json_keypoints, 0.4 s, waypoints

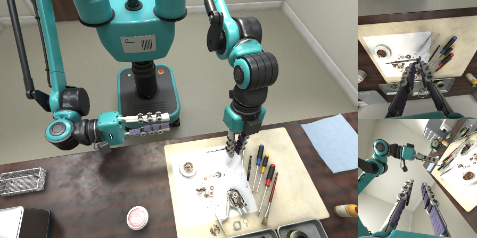R 712 47 977, 1 100 -1, 29 -2 -96, 24. L 805 245 924, 29 4 -95, -14 99 0, 15. Camera 960 29 1436, -48 13 -87, 18 98 4
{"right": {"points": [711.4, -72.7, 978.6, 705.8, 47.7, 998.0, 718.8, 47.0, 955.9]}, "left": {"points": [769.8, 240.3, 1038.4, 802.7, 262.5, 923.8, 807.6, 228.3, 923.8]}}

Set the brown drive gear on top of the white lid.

{"right": {"points": [699.7, -99.6, 994.4, 693.1, 20.6, 1014.2, 706.1, 20.2, 972.1]}, "left": {"points": [828.6, 234.0, 985.8, 863.7, 252.2, 871.7, 866.9, 225.4, 871.6]}}
